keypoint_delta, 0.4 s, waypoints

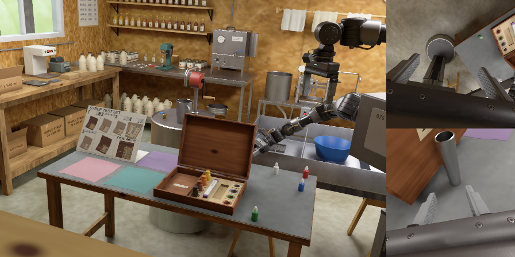R 362 802 1934, -81 53 -23, -27 0 96, 55. L 436 270 1200, 0 100 0, -38 0 93, 110. Base. Camera 924, 2 32 95, 100 -6 0

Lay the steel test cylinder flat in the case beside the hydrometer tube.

R428551488484474499486474500 L499500499 B500500500
